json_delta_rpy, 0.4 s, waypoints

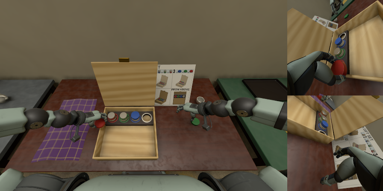R 403 -238 939, 1 0 -100, 67 74 1, 73, tips 12 -4 104, 20 81 105, 6 82 105, -8 34 55. L 360 238 932, 0 -1 -100, -66 75 0, 44, tips 13 -12 105, 21 -68 105, 6 -70 105, -8 -35 48. Base. Head 0 53. Camera 127 -5 1492, 60 0 -80, 0 -100 0

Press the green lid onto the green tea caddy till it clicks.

{"right": {"position": {"x": 0.0, "y": 3.5, "z": 0.8}, "rotation": {"roll": -0.2, "pitch": 0.0, "yaw": 0.0}, "thumb": {"thumb_x": 0.5, "thumb_y": 0.4, "thumb_z": -0.1}, "index": {"index_x": -0.1, "index_y": -0.2, "index_z": 0.0}, "middle": {"middle_x": -0.2, "middle_y": 0.5, "middle_z": -0.2}, "ring": {"ring_x": 0.0, "ring_y": 0.2, "ring_z": 0.0}}, "left": {"position": {"x": -0.1, "y": 3.3, "z": -0.8}, "rotation": {"roll": -0.2, "pitch": 0.0, "yaw": 0.0}, "grip": 0.36, "thumb": {"thumb_x": 3.5, "thumb_y": -39.9, "thumb_z": -15.0}, "index": {"index_x": -2.6, "index_y": 22.6, "index_z": -5.0}, "middle": {"middle_x": -0.6, "middle_y": 23.0, "middle_z": -7.0}, "ring": {"ring_x": 0.1, "ring_y": 0.8, "ring_z": 0.6}}, "base": {"forward": 0.2, "left": -0.4, "turn_left": 0.1}, "head": {"pan": 0.2, "tilt": -0.1}}
